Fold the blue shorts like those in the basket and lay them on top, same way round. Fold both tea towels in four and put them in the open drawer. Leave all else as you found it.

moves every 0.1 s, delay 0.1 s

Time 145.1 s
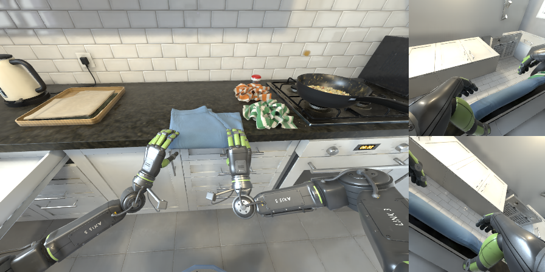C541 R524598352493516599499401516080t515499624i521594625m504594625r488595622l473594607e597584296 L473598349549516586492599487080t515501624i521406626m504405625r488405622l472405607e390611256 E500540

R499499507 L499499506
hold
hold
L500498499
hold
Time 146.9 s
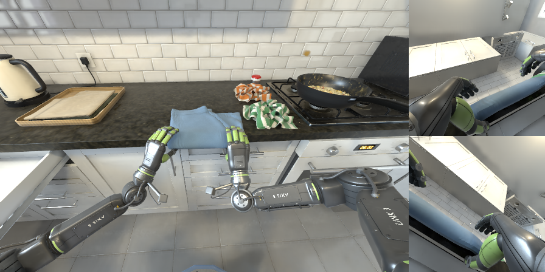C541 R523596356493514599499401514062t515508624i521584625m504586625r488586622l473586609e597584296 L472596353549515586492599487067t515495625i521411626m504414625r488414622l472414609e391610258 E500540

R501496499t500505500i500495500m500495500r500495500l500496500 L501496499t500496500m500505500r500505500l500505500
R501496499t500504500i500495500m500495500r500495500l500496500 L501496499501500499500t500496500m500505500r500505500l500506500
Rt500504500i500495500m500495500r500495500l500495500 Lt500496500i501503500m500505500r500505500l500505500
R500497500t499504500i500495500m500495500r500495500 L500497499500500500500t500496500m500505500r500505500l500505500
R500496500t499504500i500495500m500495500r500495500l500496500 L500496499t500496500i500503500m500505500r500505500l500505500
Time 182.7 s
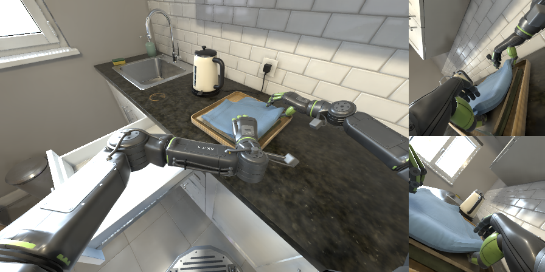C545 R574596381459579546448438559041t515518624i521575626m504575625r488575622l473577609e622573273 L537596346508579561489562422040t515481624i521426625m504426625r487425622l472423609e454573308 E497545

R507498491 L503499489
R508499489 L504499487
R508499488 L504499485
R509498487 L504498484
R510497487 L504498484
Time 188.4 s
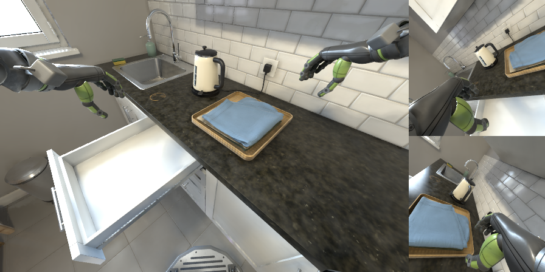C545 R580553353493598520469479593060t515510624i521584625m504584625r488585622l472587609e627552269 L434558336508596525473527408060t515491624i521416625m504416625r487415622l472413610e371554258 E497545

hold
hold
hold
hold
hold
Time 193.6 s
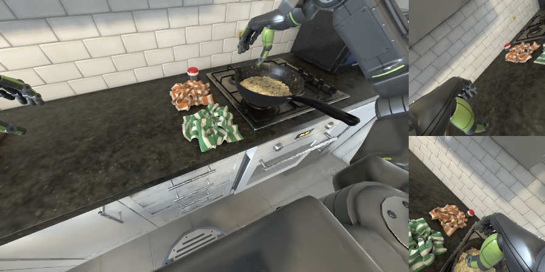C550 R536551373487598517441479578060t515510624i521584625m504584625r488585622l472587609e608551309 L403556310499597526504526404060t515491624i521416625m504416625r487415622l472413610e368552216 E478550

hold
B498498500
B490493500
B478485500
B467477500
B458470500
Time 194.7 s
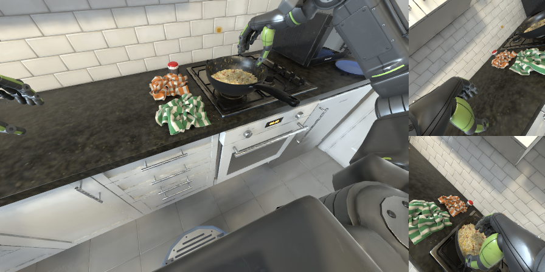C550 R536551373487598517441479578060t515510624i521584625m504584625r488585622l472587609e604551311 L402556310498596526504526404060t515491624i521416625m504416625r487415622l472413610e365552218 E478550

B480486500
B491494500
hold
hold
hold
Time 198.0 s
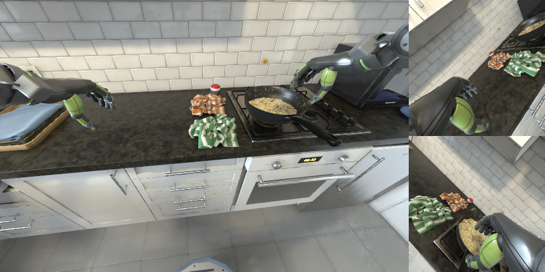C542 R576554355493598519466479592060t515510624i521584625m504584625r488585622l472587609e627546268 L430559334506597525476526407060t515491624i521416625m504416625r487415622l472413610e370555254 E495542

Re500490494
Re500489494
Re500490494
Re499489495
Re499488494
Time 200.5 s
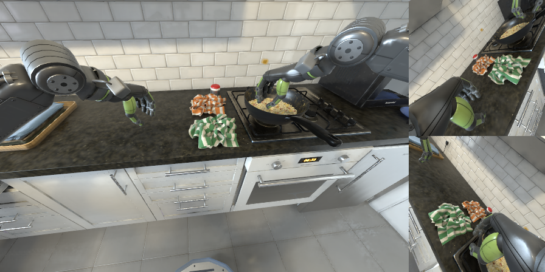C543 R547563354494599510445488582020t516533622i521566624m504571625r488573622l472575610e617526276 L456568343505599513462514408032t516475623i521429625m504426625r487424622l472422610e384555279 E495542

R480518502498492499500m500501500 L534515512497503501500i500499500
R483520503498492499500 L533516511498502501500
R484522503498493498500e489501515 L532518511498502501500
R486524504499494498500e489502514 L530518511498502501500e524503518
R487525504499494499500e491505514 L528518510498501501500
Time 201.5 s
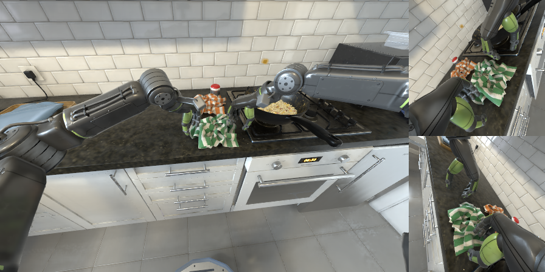C543 R531588358498600501425498566036t515521624i521573625m504572625r488573622l472575610e606530292 L489588355501600502455502411042t515482624i521425626m504425626r487424622l472422610e410560300 E495542

R497520503499496499500 L516514506499501501500
R498511501 L509508503
hold
R499498498501500499500
hold
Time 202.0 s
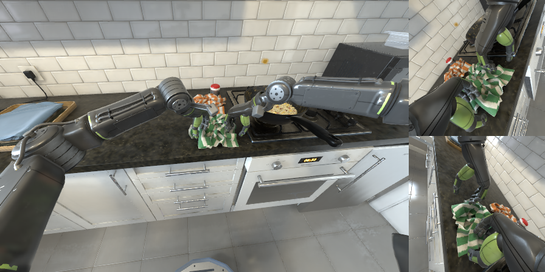C543 R530597359499600500421500561036t515521624i521573625m504572625r488573622l472575610e604534295 L496595357500600500453500412042t515482624i521425626m504425626r487424622l472422610e417562302 E495542

R499499499500500500500
hold
hold
hold
hold
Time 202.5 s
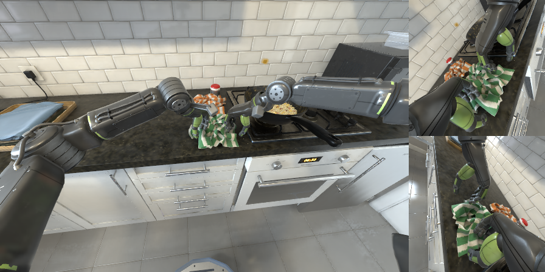C543 R530597360500600500421500561036t515521624i521573625m504572625r488573622l472575610e604534295 L496594358500600500453500411042t515482624i521425626m504425626r487424622l472422610e417562302 E495542

R500498499
hold
hold
hold
R499504498500496500500e498502502 L494491497501500499500
R498508497500492500500 L488484494502499499500
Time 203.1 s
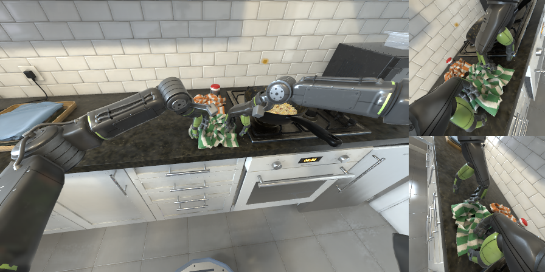C543 R531597360500600500420500561036t515521624i521573625m504572625r488573622l472575610e605534295 L496594357500600500453500412042t515482624i521425626m504425626r487424622l472422610e417562303 E495542

R497509497500490500500 L484481493503499499500
R498509497501490500500 L483480493503499498500
R499510497500489500500 L481481493503498498500
R499509498500489499500 L479483493503498499500
R499508498500491499500 L477485493503499499500e480494489
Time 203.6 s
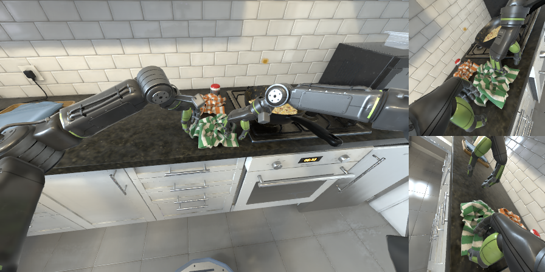C543 R530602359500600500410500544036t515521624i521573625m504572625r488573622l472575610e605539297 L487584355503600506456507410042t515482624i521425626m504425626r487424622l472422610e409559299 E495542

R499507498500494500500 L475487494502500499500e477495487
R499507499 L472488494502500499500
R499508499500499500500 L470489493501499499500
R499507499 L469489493501499499500
R500507499500499500500 L468490494501500499500
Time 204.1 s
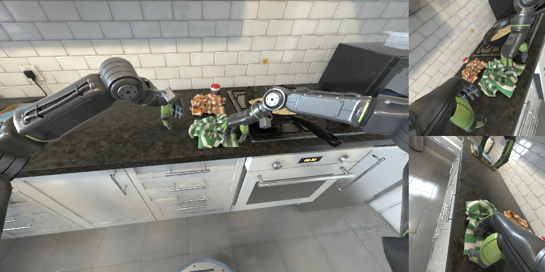C543 R530607359500600500407500536036t515521624i521573625m504572625r488573622l472575610e604543299 L472577352505599510457511410042t515482624i521425626m504425626r487424622l472422610e397557291 E495542

R500506499 L467491494502500499500
R500505499 L466492494
R500505499500499500500 L467492494501500500500
R500504499 L468493495501500499500
R499503499 L469495496501499499500
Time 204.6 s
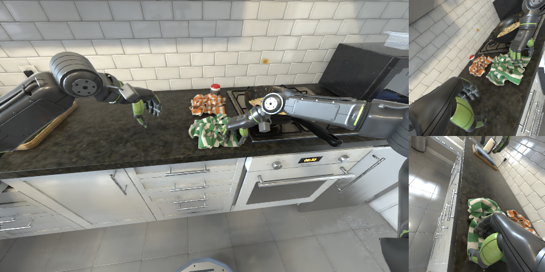C543 R530611359500600500406500535036t515521624i521573625m504572625r488573622l472575610e604546299 L454573349506599513458514411042t515482624i521425626m504425626r487424622l472422610e385558280 E495542

R499502499 L471496496501499500500e484498480
R500501499 L473496496501500500500
R501501499500499500500 L474497497501500500500
Rt500500501 L475498498501500499500
R500502499m500501501 L478499498501500499500
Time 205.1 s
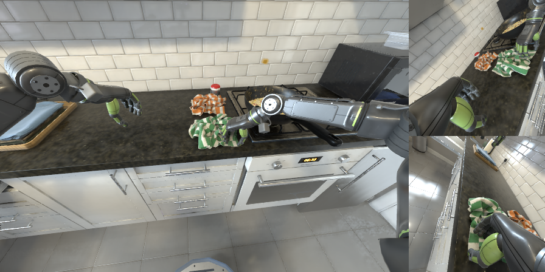C543 R530612359499600500406500534036t515521624i521572625m504572625r488573622l472575610e604547300 L439572348507599515458516411042t515482624i521425626m504425626r487424622l472422610e377558270 E495542

L487499498
hold
hold
hold
Rt500501500 L500499499
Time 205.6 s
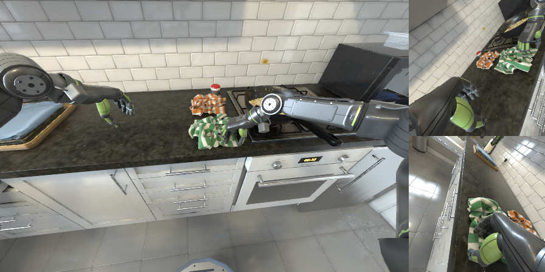C542 R530612359500600500406500534036t515521625i521573625m504572625r488573622l472575610e604546300 L434572348508598516459517411042t515482624i521425626m504425626r487424622l472422610e375559266 E495542

hold
hold
Rt500507499i500495500m500495500r500494500l500496500
hold
R501502498t500506500i500495500m500495500r500494500l500496500
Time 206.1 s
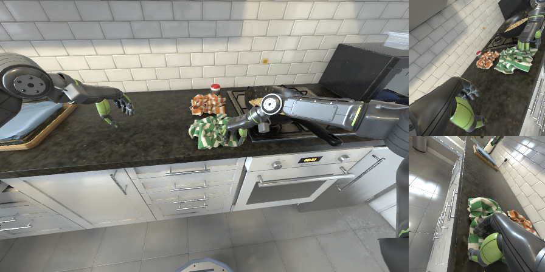C542 R530612359500600500406500534031t515524624i521570625m504570625r488570622l472573610e604547300 L434572348508598516459517411042t515482624i521425626m504425626r487424622l472422610e375559265 E495542

Rt500503500i500495500m500495500r500494500l500495500
Rt500503500i500495500m500495500r500494500l500495500
Rt500504500i500494500m500495500r500494500l500495500
Rt500504500i500494500m500495500r500494500l500494500
Rt500504500i500494500m500495500r500494500l500494500
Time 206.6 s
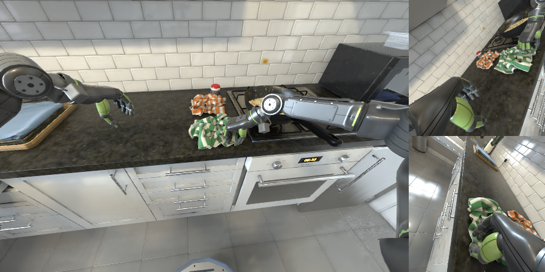C543 R530612359500600500406500534016t515530624i521561626m504561625r488559622l472564610e604547300 L434572347508598516459517411042t515482624i521425626m504425626r487424622l472422610e375559265 E495542

Rt500504500i500494500m500495500r500494500l500494500
Rt500505500i500494500m500495500r500494499l501493500
Rt500505500i500494500m500495500r500494499l501493500
Rt500505500i500494499m500495500r500494500l500493499
Rt500505500i500493499m500495500r500495500l500494499
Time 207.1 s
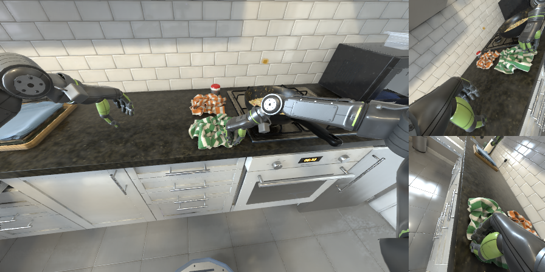C543 R530612359499600500406499534003t515535625i521553626m504554625r488551621l473555610e604547300 L434572347508598516459517411042t515482624i521425626m504425626r487424622l472422610e375559265 E495542

Rt500506500m500495500l500495500
R501502499t500507500i500495499m500495500
Rt501510497i499494498m500498499
Rt502524490i498486494m501493496
Rt504537482i497479490m501489494
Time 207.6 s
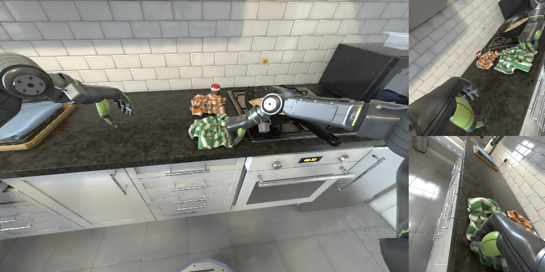C542 R530611359500600500406500534000t515537626i521551626m504551626r488547622l472549610e604546300 L434572348508598516459517411042t515482624i521425626m504425626r487424622l472422610e375559265 E495542

Rt505540480i498477489m501488494
hold
Rt505539480
hold
Ri497478489
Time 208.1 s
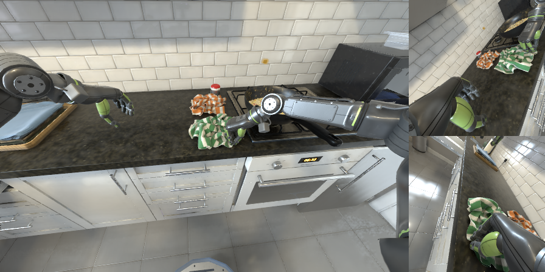C543 R530611359500600500406500534000t515537625i522551626m504551626r488547622l472549610e604547300 L434572348508599515459517411042t515482624i521425626m504425626r487424622l472422610e375559265 E495542

hold
hold
hold
hold
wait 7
R501495498e499495500
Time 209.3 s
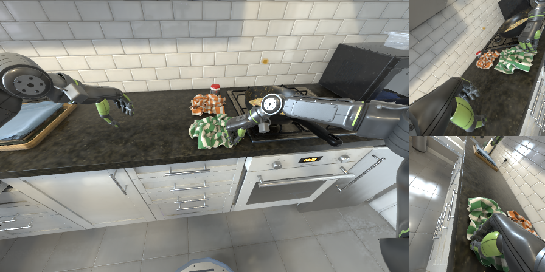C543 R530611359500600500406500534000t515538625i521551626m504551626r488547622l472549610e604547300 L434572347508598516459517411042t515482624i521425626m504425626r487424622l472422610e375559265 E495542

R500487498500501499500
R499480498
R499478498500502500500
R499475499500502501500
R499474499501502501500
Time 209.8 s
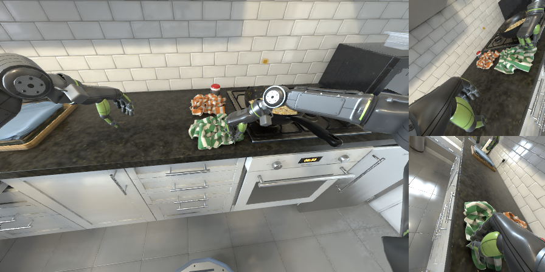C543 R530602359500600500407500536000t515538625i521551626m504551626r488547622l472549610e604542298 L434572347508598515459517411042t515482624i521425626m504425626r487424622l472422610e375559265 E495542

R499472498501503503500e503488494
R499471498502504505500
R499470498503504506500
R498470499503504506500
R498472499502504505500
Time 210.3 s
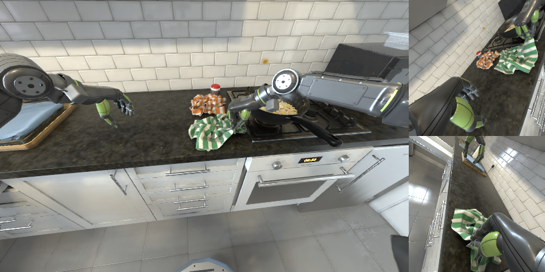C543 R529588359492600504410492542000t515538625i521551626m504551626r488547622l472549610e607538295 L434572347508598515459517411042t515482624i521425626m504425626r487424622l472422610e375559265 E495542

R498474499502503505500
R498476499502503505500e503493494
R498478499502503504500
R498480498502503504500
R498482498502503504500
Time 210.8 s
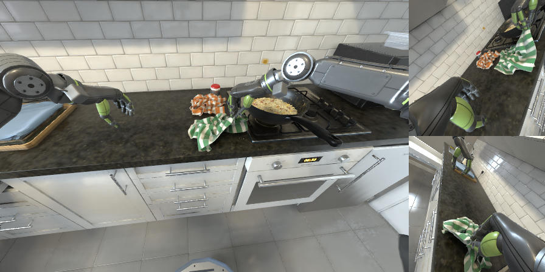C543 R527574359484598509414481548000t515538625i521551626m504551626r488547622l472549610e609534291 L434572347508599515459517411042t515482624i521425626m504425626r487424622l472422610e375559265 E495542

R499489499
hold
hold
R500499499
hold
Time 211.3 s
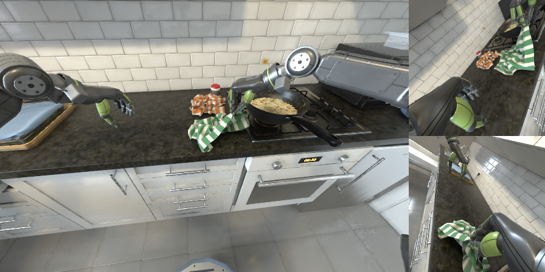C543 R526572359482598510415479549000t515538625i521551626m504551627r488547622l472549610e609533291 L434572347508599515459517411042t515482624i521425626m504425626r487424622l472422610e375559265 E495542

hold
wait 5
R500497499
R499489499501500501500
R497480499502501502500
R496475499502501502500
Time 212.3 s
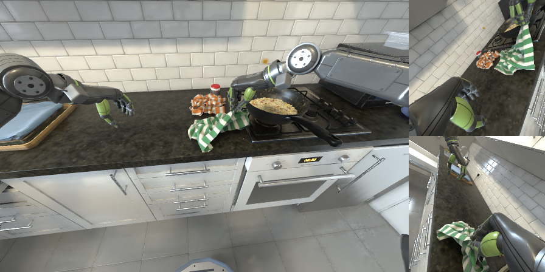C543 R526569359481598511415478549000t515538625i521551626m504551627r488547622l472549610e609533291 L434572347508599515459517411042t515482624i521425626m504425626r487424622l472422610e375559265 E495542

R494472498502501503500e496489499
R493471498501501503500e495488499
R491470498501501503500e494489500
R489469498502501503500e493490501
R488468497503501503500e492488500
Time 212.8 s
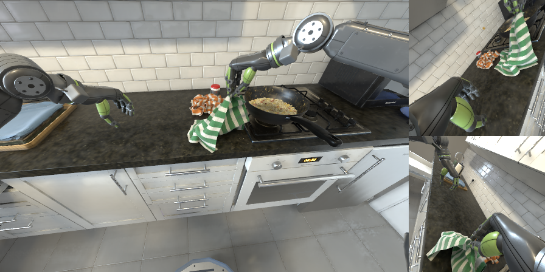C543 R521552359476596515418472550000t515538625i521551626m504551627r488547622l472549610e606526290 L434572347508599515459517411042t515482624i521425626m504425626r487424622l472422610e375559265 E495542

R486467497503502504500e491487501
R483467496502502504500e489486502
R481469496502501504500e487485502
R480472496502501503500
R478473496502502503500
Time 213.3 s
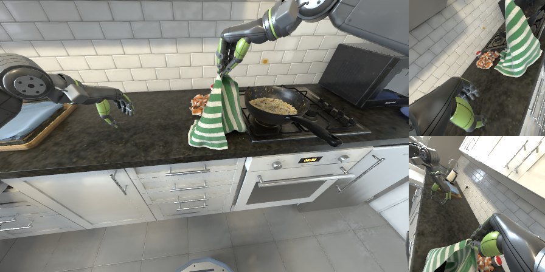C543 R511535358470593519422464551000t515538625i521551626m504551627r488547622l472549610e600518290 L434572347508599515459517411042t515482624i521425626m504425626r487424622l472422610e375559265 E495542

R478476496502502503500
R480479495502501503500
R481480495502501503500
R481482495502501503500
R483485496502501502500
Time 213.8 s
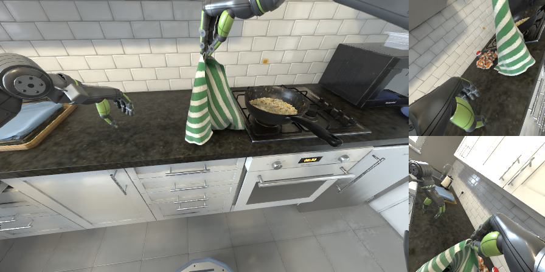C543 R500524357466591523425459552000t515538625i521551626m504551626r488547622l472549610e594513291 L434572347508599515459517411042t515482624i521425626m504425626r487424622l472422610e375559265 E495542

R490491497
hold
hold
hold
hold
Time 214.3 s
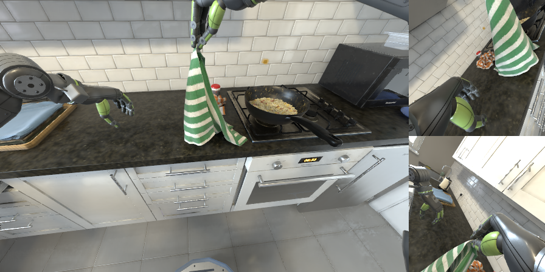C543 R496522356465591524425458552000t514542624i522552626m504546624r488547622l472549610e591511292 L434572347508598515459517411042t515482624i521425626m504425626r487424622l472422610e375559265 E495542

hold
R503500499
hold
hold
hold
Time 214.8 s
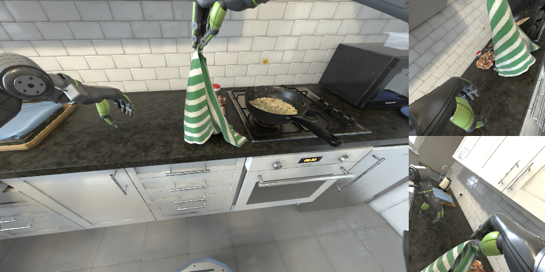C543 R497522356465591524425458552000t514542624i522552626m504546624r488547622l472549610e591511291 L434572347508598515459517411042t515482624i521425626m504425626r487424622l472422610e375559265 E495542

hold
hold
hold
hold
hold
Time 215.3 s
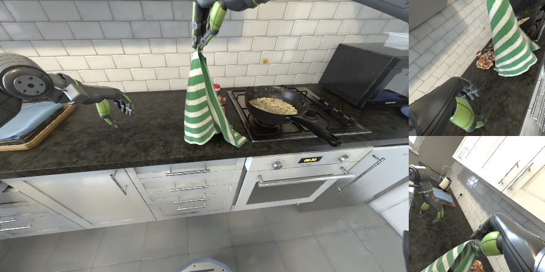C543 R497522356465591524425458552000t514542624i522552626m504546624r488547622l472549610e591511291 L434572347508598515459517411042t515482624i521425626m504425626r487424622l472422610e375559265 E495542

hold
hold
hold
hold
hold
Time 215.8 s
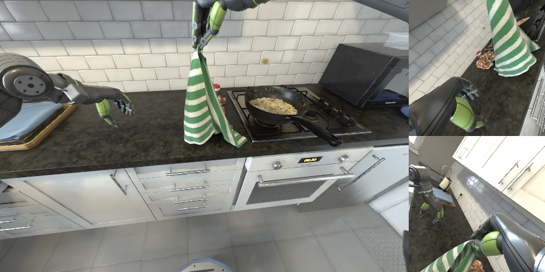C543 R497522356465591524425458552000t514542624i522552626m504546624r488547622l472549610e591511291 L434572347508598515459517411042t515482624i521425626m504425626r487424622l472422610e375559265 E495542

hold
hold
hold
hold
hold
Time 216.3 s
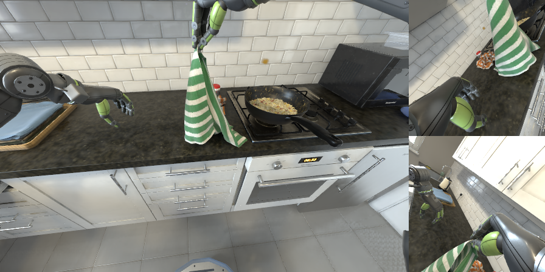C543 R497522356465591524425458552000t514542624i522552626m504546624r488547622l472549610e591511291 L434572347508598515459517411042t515482624i521425626m504425626r487424622l472422610e375559265 E495542

hold
hold
hold
hold
hold
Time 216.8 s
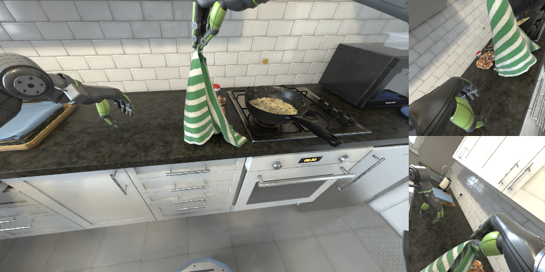C543 R497522356465591524425458552000t514542624i522552626m504546624r488547622l472549610e591511291 L434572347508598515459517411042t515482624i521425626m504425626r487424622l472422610e375559265 E495542

hold
hold
hold
hold
hold
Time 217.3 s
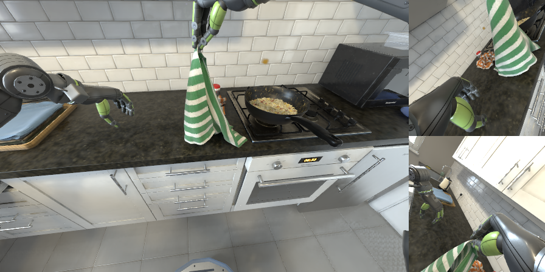C543 R497522356465591524425458552000t514542624i522552626m504546624r488547622l472549610e591511291 L434572347508598515459517411042t515482624i521425626m504425626r487424622l472422610e375559265 E495542

hold
hold
hold
hold
hold
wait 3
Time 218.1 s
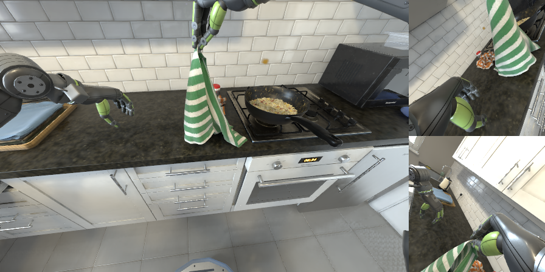C543 R497522356465591524425458552000t514542624i522552626m504546624r488547622l472549610e591511291 L434572347508598515459517411042t515482624i521425626m504425626r487424622l472422610e375559265 E495542

hold
hold
hold
hold
hold
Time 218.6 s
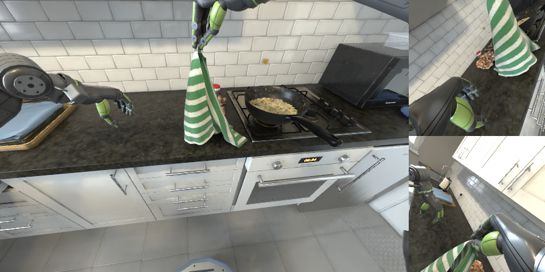C543 R497522356465591524425458552000t514542624i522552626m504546624r488547622l472549610e591511291 L434572347508598515459517411042t515482624i521425626m504425626r487424622l472422610e375559265 E495542

hold
hold
hold
hold
hold
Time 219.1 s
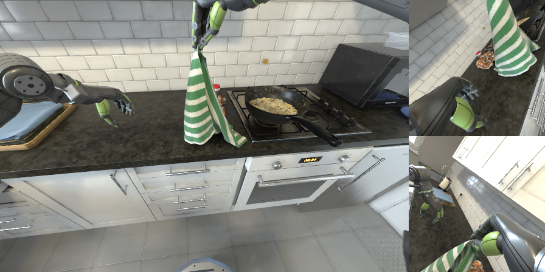C543 R497522356465591524425458552000t514542624i522552626m504546624r488547622l472549610e591511291 L434572347508598515459517411042t515482624i521425626m504425626r487424622l472422610e375559265 E495542

hold
hold
hold
hold
hold
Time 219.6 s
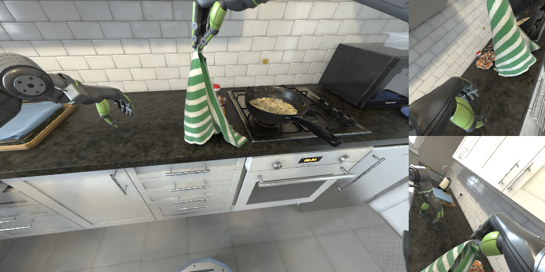C543 R497522356465591524425458552000t514542624i522552626m504546624r488547622l472549610e591511291 L434572347508598515459517411042t515482624i521425626m504425626r487424622l472422610e375559265 E495542

hold
hold
hold
hold
hold
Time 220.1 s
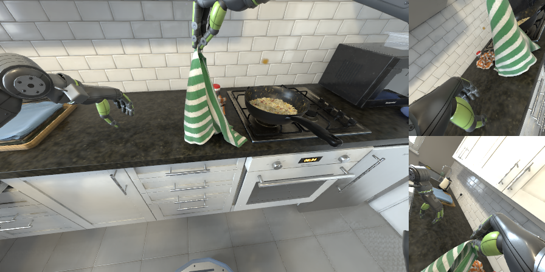C543 R497522356465591524425458552000t514542624i522552626m504546624r488547622l472549610e591511291 L434572347508598515459517411042t515482624i521425626m504425626r487424622l472422610e375559265 E495542

hold
hold
hold
hold
B500503500
B501510500
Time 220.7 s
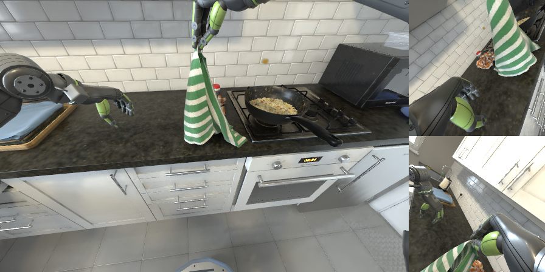C543 R497522356465591524425458552000t514542624i522552626m504546624r488547622l472549610e591511291 L434572347508599515459517411042t515482624i521425626m504425626r487424622l472422610e375559265 E495542

B502520500
B503530500
B503539500
B504547500
B505552499
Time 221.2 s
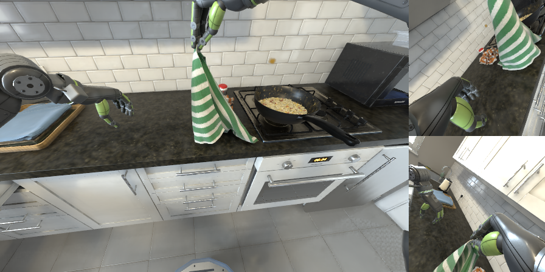C543 R496522356465591524426458552000t514542624i522552626m504546624r488547622l472549610e593511292 L433572347507599515459517411042t515482624i521425626m504425626r487424622l472422610e376559265 E495542

B505555499
B505558499
B505559500
B505557500
B505554500
